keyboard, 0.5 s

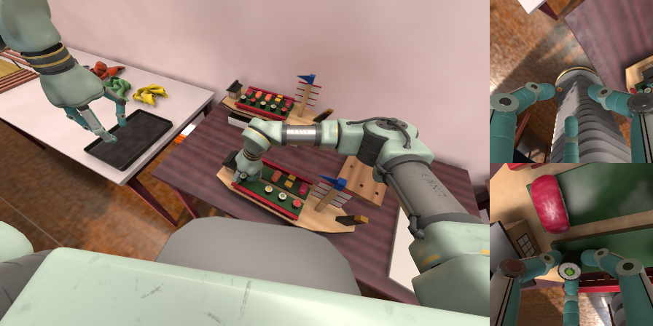R -4 573 353, -18 98 5, 23 10 -97, 27, tips 0 -21 147, 19 11 147, -19 11 147. L -331 304 322, 1 100 0, 52 0 85, 46, tips 0 31 146, 27 -16 147, -27 -16 147. Base. Camera 662, 0 81 59, 100 0 0

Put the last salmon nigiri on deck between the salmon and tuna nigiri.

R> d41 r39 w1 k1 e10 z10 thumb 0 -5 -1 index 3 2 0 middle -3 2 0
